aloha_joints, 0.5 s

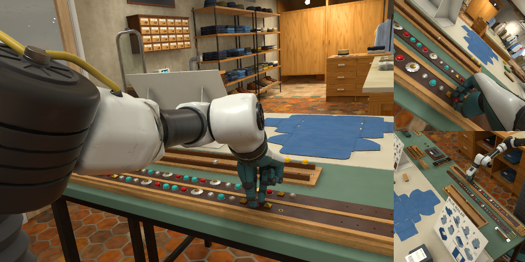R joints -18 64 102 55 -41 11, 405 -493 36, 0 0 -100, 100 6 0, 8, tips 15 35 125, 24 58 127, 6 58 125, -10 43 58, -22 42 52. Torso joints 418. Base. Camera -109 -705 343, 81 53 -27, 52 -85 -10
[-0.306, 1.123, 1.776, 0.953, -0.714, 0.189, 0.08, 0.015, 0.035, 0.125, 0.024, 0.058, 0.127, 0.006, 0.058, 0.125, -0.010, 0.043, 0.058, -0.022, 0.042, 0.052, 0.418, 0.000, 0.000, 0.000]

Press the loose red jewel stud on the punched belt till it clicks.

[-0.349, 1.191, 1.805, 0.962, -0.678, 0.252, 0.06, 0.015, 0.038, 0.124, 0.024, 0.061, 0.125, 0.006, 0.056, 0.125, -0.010, 0.041, 0.066, -0.021, 0.039, 0.059, 0.418, 0.000, 0.000, 0.000]
